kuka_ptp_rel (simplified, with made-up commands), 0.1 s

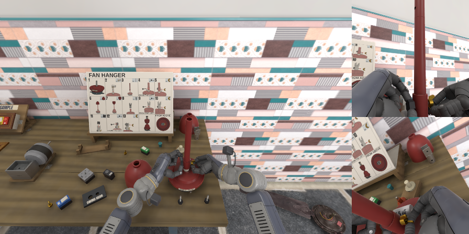R joints 44 16 -49 98 49 -59 46, 526 -59 835, 8 90 -42, 94 -20 -26, 0, tips 18 38 106, 19 50 107, 7 45 62, -10 43 56, -22 41 51. L joints 44 8 -62 87 109 -23 -65, 533 -29 850, 41 -82 -41, -71 0 -70, 5, tips 17 -32 107, 18 -60 108, 6 -45 63, -10 -43 56, -22 -41 51. Torso joints 501. Base. Head 0 36. Camera 120 0 1378, 81 0 -59, 0 -100 0

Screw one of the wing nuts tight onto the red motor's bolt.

R: PTP_REL {A1 -0.79, A2 1.81, A3 0.30, A4 -0.27, A5 -0.05, A6 -2.94, A7 3.81}
L: PTP_REL {A1 -2.97, A2 -0.13, A3 3.19, A4 -2.10, A5 7.70, A6 -2.83, A7 -10.28}
L: GRIP(0.0)
